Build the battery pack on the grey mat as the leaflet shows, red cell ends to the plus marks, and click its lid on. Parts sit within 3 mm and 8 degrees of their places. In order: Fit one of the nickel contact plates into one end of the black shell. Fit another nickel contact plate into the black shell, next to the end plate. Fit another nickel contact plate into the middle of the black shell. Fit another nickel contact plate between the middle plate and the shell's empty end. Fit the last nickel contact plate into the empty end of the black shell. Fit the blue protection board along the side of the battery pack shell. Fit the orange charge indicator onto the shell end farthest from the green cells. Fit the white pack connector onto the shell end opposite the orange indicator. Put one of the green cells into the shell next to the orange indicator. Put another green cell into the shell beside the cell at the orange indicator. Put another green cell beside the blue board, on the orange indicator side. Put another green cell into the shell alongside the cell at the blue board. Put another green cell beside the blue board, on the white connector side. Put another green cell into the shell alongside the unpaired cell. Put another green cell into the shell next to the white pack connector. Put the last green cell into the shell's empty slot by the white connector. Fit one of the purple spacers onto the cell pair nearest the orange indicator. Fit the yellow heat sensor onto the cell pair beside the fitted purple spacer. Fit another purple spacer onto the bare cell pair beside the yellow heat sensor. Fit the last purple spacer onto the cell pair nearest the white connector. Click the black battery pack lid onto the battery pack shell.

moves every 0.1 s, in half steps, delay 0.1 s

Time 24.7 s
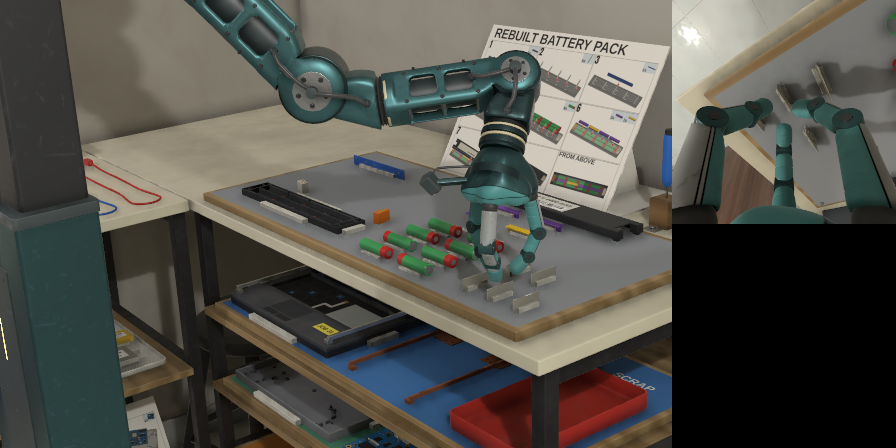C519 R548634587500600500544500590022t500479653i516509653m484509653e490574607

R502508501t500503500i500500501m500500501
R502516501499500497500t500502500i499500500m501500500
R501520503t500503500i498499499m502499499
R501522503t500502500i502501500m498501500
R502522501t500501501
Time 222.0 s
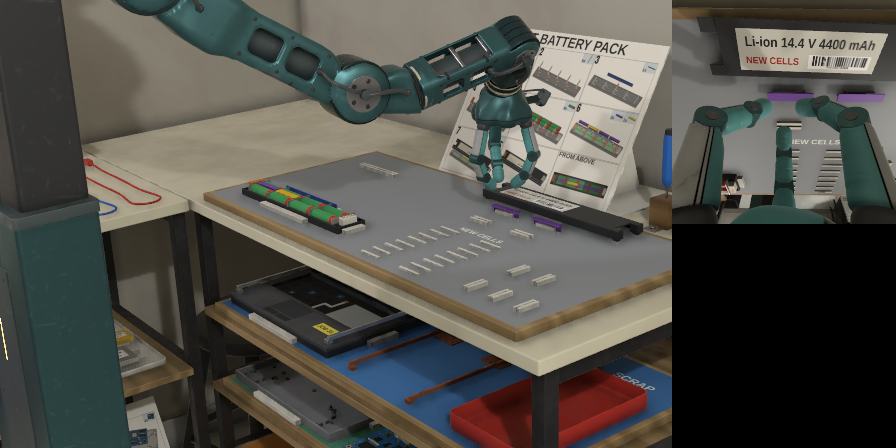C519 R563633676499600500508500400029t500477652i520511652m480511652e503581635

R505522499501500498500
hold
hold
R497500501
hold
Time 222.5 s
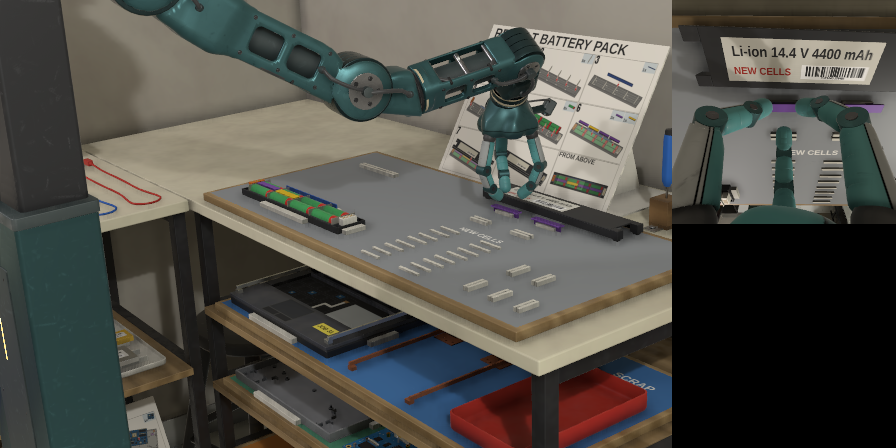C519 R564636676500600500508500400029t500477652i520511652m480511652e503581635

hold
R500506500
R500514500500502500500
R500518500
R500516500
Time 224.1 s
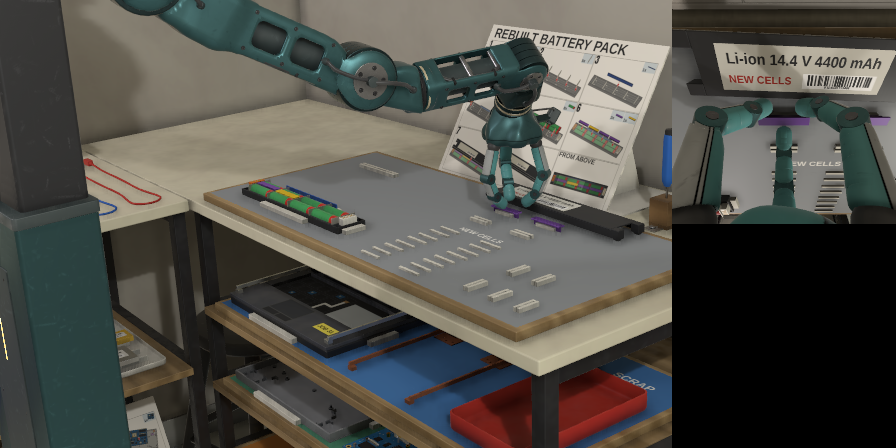C519 R566640677500600500507500400029t500477652i519511652m480511652e505579636

R488510493
R491510495
R495510497
R498508499
R500506500
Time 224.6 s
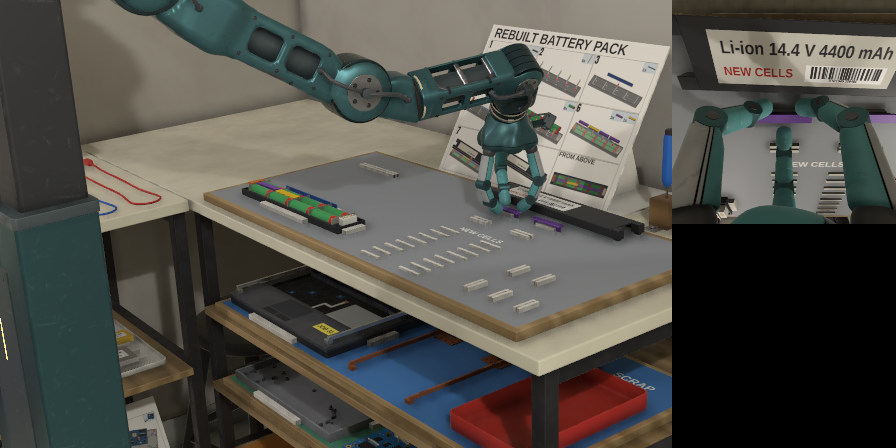C519 R563642676500600500507500400029t500477652i519511652m480511652e503582635

R500504500
hold
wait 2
Rt500504500i496498500m504498500
hold
Rt500504500i496498500
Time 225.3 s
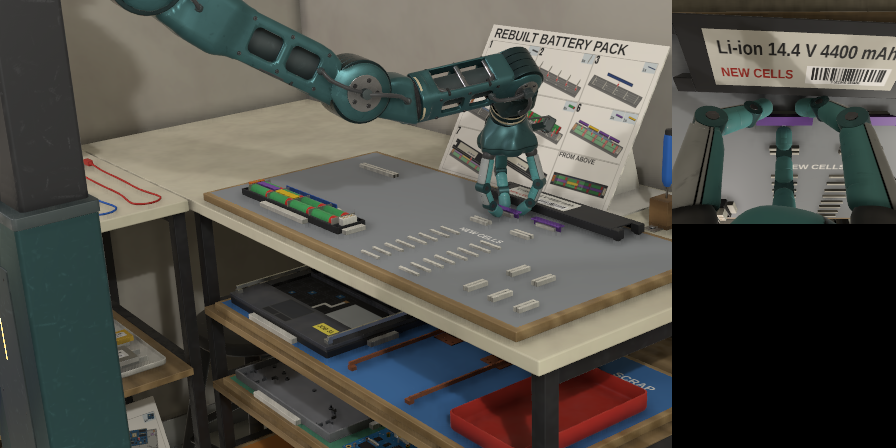C519 R564643676500600500507500400025t500479652i518511653m482511652e503582635

Rt500504500i496498500m504498500
Rt500502500i497498499m502499499
Rt500503499i495497498m505497498
hold
Rt500503499i495497498m505497498
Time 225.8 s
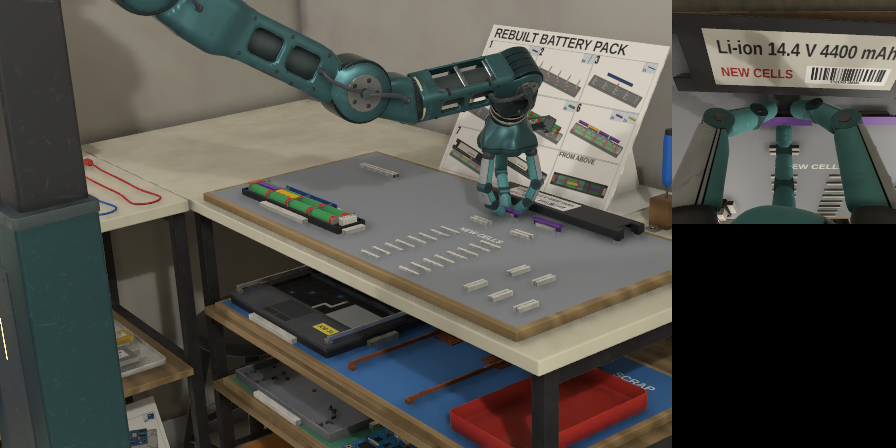C519 R563643676500600500507500400017t500483652i514508652m485509652e503582635

hold
hold
R500482500
R500462500
R495446501
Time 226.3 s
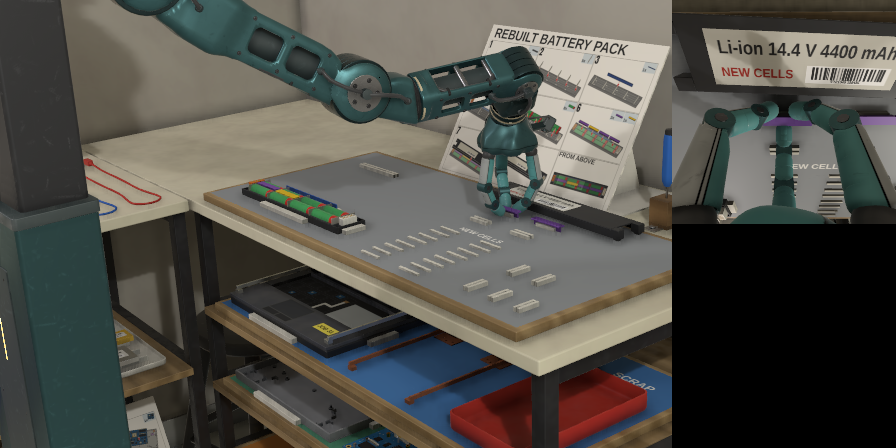C519 R564640676500600500507500400016t500484652i513507652m485509652e503582635

R482444503
R458454508
R436468513
R414482519
R402486520
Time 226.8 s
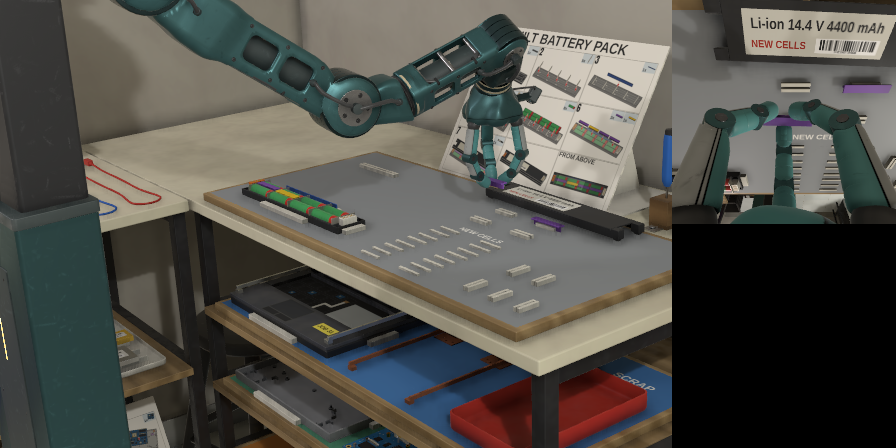C519 R554629677501600500507500400016t500484652i513507652m485509652e495591635

R388490524
R380492526
R372496526
R370500527
R370502527
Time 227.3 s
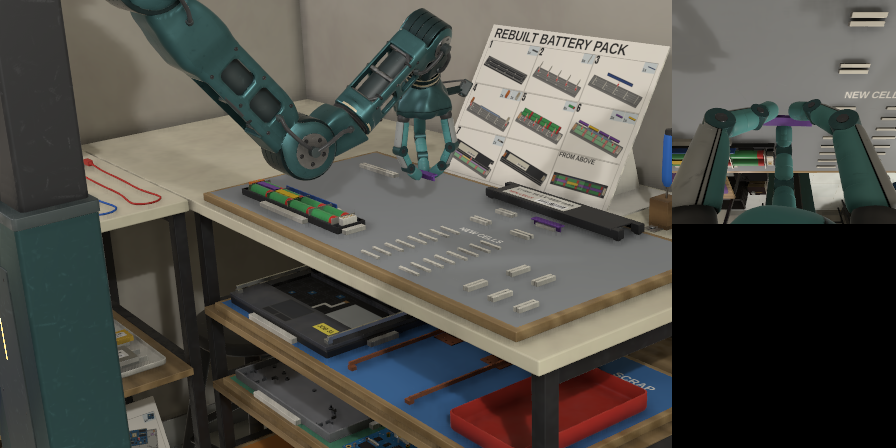C519 R524627683501600500507500400016t500484652i513507652m485509652e475606636

R371506528
R372510526
R379514523
R394520521
R415526517
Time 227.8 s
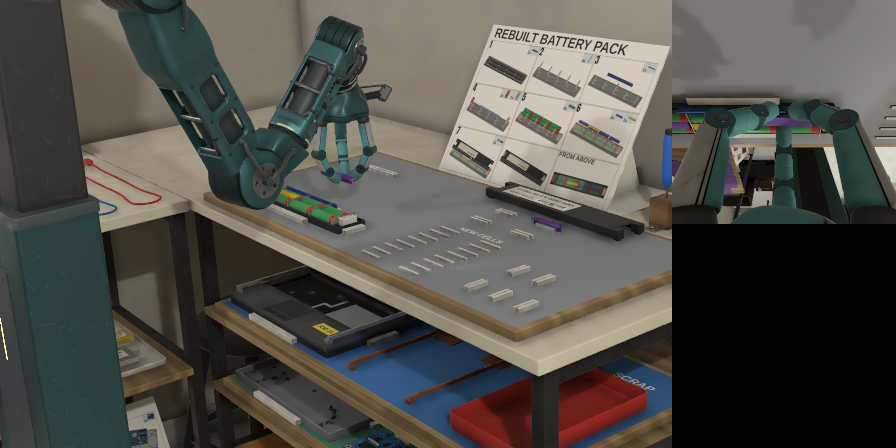C519 R492629690501600500507500400016t500484652i513507652m485509652e457614634

R450534510
R479536504
R496524502
hold
hold
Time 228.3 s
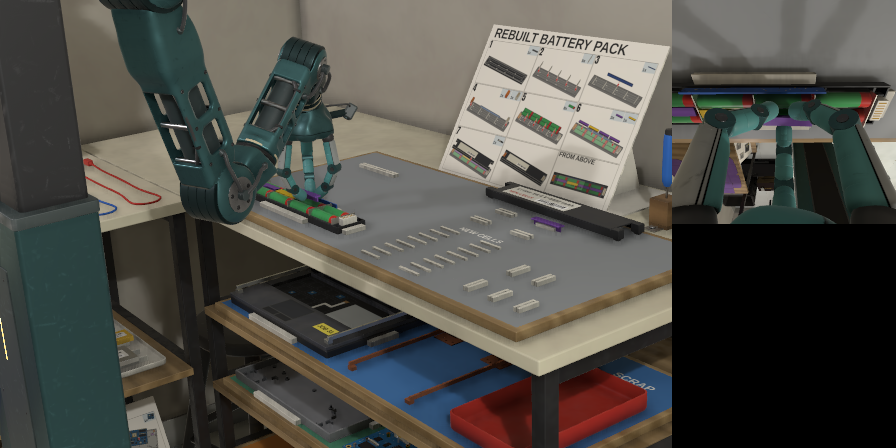C519 R482636692500600500507500400016t500484652i513507652m485509652e451616631

R500500500
hold
R503502499499498506500
R503504499498498511500
R503506499498498508500
R500506500
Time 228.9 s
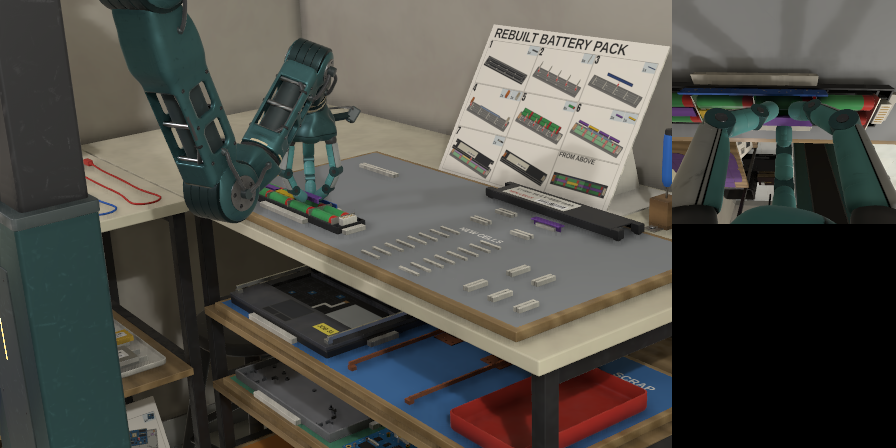C519 R483637692495600499509499400016t500484652i513507652m485509652e453615632

R500504500
hold
hold
Rt500502499
Rt500500499i499500499m503498498
Rt500497500i503502500m500500499
